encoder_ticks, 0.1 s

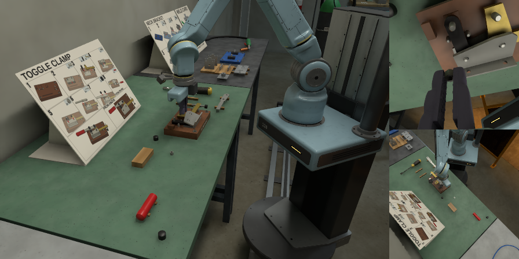R joints 23 30 19 115 -27 44 -141, 507 -69 943, 0 0 -100, -70 -71 0, 9. Torso joints 523. Base. Camera 823 767 1363, -34 -80 -49, -92 39 1
2314,2388,2267,3352,1737,2550,445,9,523,0,0,2048

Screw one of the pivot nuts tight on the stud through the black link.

2374,2391,2289,3367,1719,2540,338,0,523,0,0,2048
